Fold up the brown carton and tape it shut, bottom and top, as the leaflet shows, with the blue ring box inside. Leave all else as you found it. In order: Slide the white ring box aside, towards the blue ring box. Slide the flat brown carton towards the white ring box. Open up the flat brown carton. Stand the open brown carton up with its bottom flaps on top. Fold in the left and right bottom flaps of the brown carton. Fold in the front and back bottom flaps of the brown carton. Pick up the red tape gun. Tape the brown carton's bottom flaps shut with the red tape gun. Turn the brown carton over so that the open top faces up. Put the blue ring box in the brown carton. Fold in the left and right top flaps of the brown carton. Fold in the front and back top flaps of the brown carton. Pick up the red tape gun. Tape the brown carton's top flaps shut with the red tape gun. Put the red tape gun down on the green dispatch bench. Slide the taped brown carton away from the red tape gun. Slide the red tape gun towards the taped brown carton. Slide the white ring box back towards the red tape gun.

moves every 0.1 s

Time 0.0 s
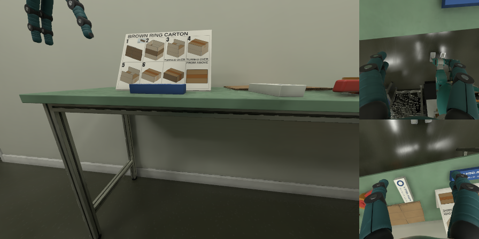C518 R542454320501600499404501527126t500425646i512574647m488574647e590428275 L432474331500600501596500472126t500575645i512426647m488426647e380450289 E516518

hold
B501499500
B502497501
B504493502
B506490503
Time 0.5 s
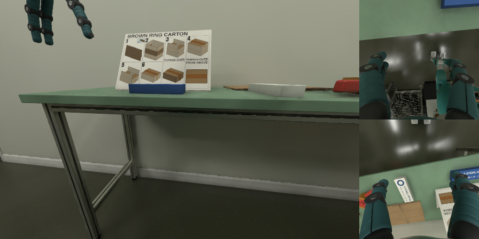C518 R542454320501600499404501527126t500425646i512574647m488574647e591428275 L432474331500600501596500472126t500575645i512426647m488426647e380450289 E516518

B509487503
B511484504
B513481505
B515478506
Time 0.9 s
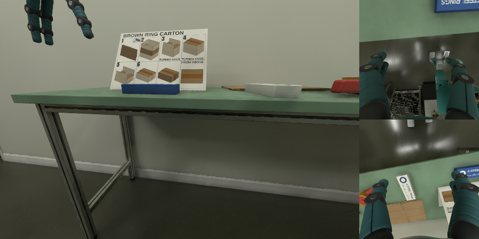C518 R542454320501600499404501527126t500425646i512574647m488574647e591428275 L432474331500600501596500472126t500575645i512426647m488426647e380450289 E516518

B516475507
B518473507
B520471508
B521468509
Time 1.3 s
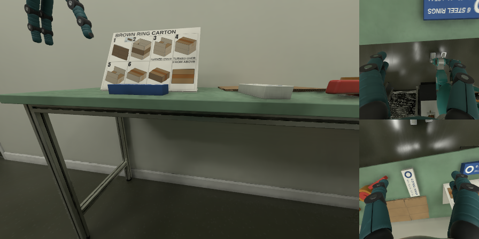C518 R542454320501600499404501527126t500425646i512574647m488574647e591428275 L432474331500600501596500472126t500575645i512426647m488426647e380450289 E516518

B522467509
B523466509
B524464509
B524463510
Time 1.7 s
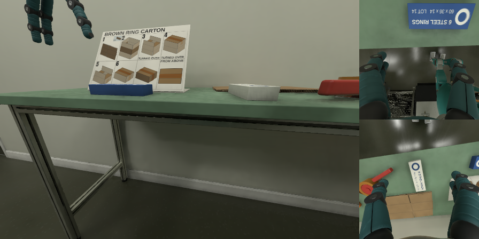C518 R542454320501600499404501527126t500425646i512574647m488574647e591428275 L432474331500600501596500472126t500575645i512426647m488426647e380450289 E516518

B525462510
B526462511
B526462511
B525462510
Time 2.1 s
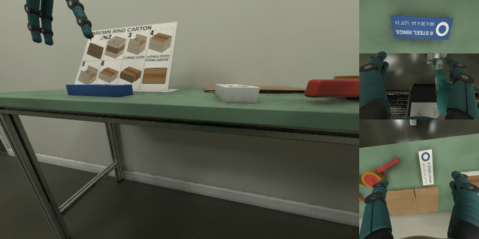C518 R542454320501600499404501527126t500425646i512574647m488574647e590428275 L432474331500600501596500472126t500575645i512426647m488426647e380450289 E516518

B525462510
B525463510
B525463510
B523465509
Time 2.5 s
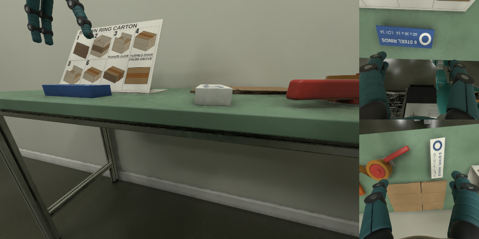C518 R542454320501600499404501527126t500425646i512574647m488574647e590428275 L432474331500600501596500472126t500575645i512426647m488426647e380450289 E516518

B522466509
B521468509
B520470508
B519472507
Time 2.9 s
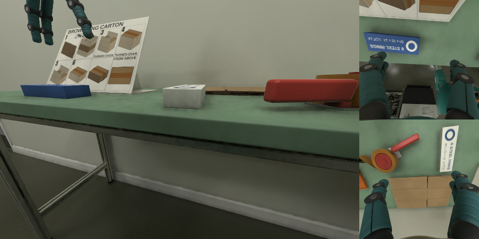C518 R542454320501600499404501527126t500425646i512574647m488574647e590428275 L432474331500600501596500472126t500575645i512426647m488426647e380450289 E516518

B517474507
B515477506
B513480505
B512483505
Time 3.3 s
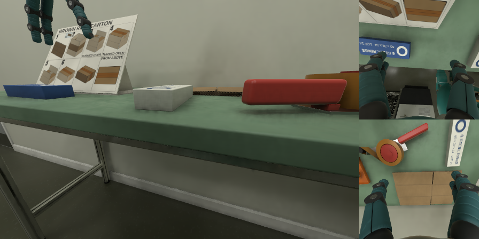C518 R542454320501600499404501527126t500425646i512574647m488574647e590428275 L432474331500600501596500472126t500575645i512426647m488426647e380450289 E516518

B510486504
B507489503
B505492502
B503496501
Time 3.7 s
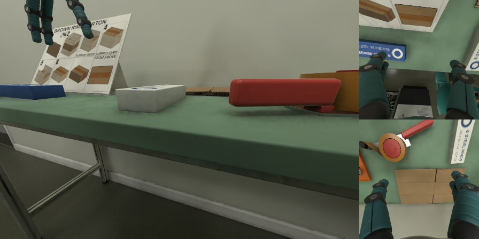C518 R542454320501600499404501527126t500425646i512574647m488574647e590428275 L432474331500600501596500472126t500575645i512426647m488426647e380450289 E516518

hold
hold
hold
hold
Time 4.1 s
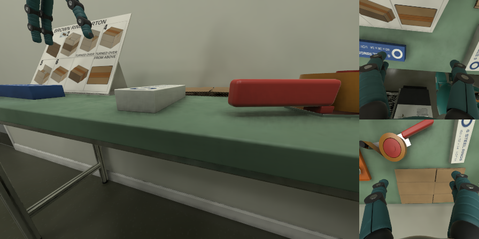C518 R542454320501600499404501527126t500425646i512574647m488574647e591428275 L432474331500600501596500472126t500575645i512426647m488426647e380450289 E516518

hold
hold
hold
E496501
E476504
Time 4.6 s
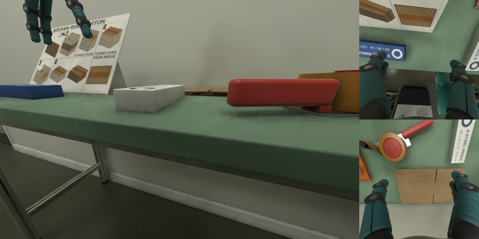C518 R542454321501600499404501527126t500425646i512574647m488574647e590428275 L432474330500600501596500472126t500575645i512426647m488426647e380450289 E516518

E447509
E422513
E415514
E431511
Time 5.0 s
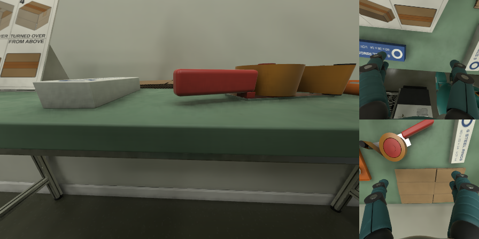C521 R510452329501600500400501495126t500425646i512574647m488574647e570427301 L402473304500600501600500504126t500575645i512426647m488426647e366449248 E498521

hold
hold
hold
hold
hold
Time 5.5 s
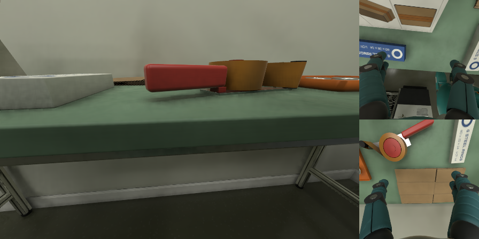C522 R500452329501600500401501486126t500425646i512574647m488574647e562427308 L395472294500600501599500514126t500575645i512426647m488426647e364449234 E492522

hold
hold
R504509513499487501500t500507500i500493500m500493500e505499499 L516500502498500500500t500492500i500508500m500508500e503497511
R508517526498474502500t500512500i500488500m500488500e508498499 L532501504496500499500t500488500i500512500m500512500e507496522
R512521532498469502500t500511500i500489500m500489500e507498499 L538501506495500499500t500489500i500511500m500511500e509495528
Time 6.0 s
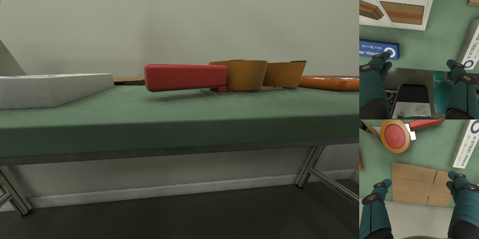C522 R501456335500600498406499467118t500432646i512567647m488567647e564426308 L402473294500600498599500514117t500568646i512433647m488433647e365448239 E492522

R512520532498469502500t500509499i500490499m500490499e505499499 L537501505495500499500t500491500i500511500m500511500e511495527
R513520531499468503500t500507500i500489500m500489500e504506503 L537501504496500499500t500493500i500504500m500504500e512496528
R516520532501468503500t500506500i500489500m500489500 L537501504496499499500t500495500i500504500m500504500e513498530
R520521532502469502500t500506500i500488500m500488500 L537501505495499499500t500502500i500502500m500502500e515495529
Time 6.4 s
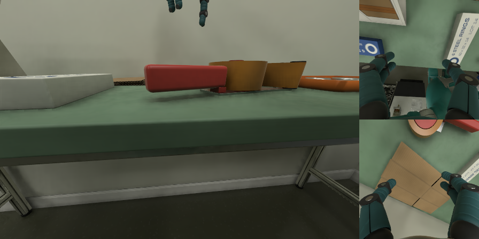C522 R508466350498600495436494423092t500443646i512552647m488552647e565429309 L420473296501599490599500514098t500558646i512442647m488442647e370446252 E492522

R522521531502468502500t500507500i500489500m500489500 L537501505495500499500t500490502i500513501m500513501e517489526
R524521531502468501500t500507500i500489500m500489500 L538501505496500499500t500498500i500502500m500502500e518487524
R525521530503469501500t500508500i500495500m500495500 L537501505496500499500t500488500i500509500m500509500e519485522
R527520529503468500500t500508500i500495500m500495500 L537501505495500499500t500503498i500495499m500495499e520486522
